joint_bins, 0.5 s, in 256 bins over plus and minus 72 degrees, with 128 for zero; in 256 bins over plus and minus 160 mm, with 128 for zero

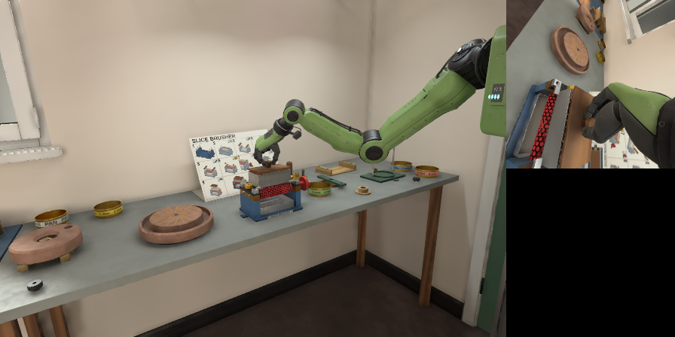R joints 37 24 85 -86 -17, 621 -411 193, -9 -47 -88, 100 -4 -8, 15, tips 15 30 124, 24 58 125, 6 64 125, -10 43 56. Torso joints 744. Base. Camera 667 633 438, 1 -97 -25, -100 0 -5

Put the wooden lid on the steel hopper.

127 128 127 130 129 1 128 128 128 128 128 128 128 128 128 128 128 128 128 128 128 128
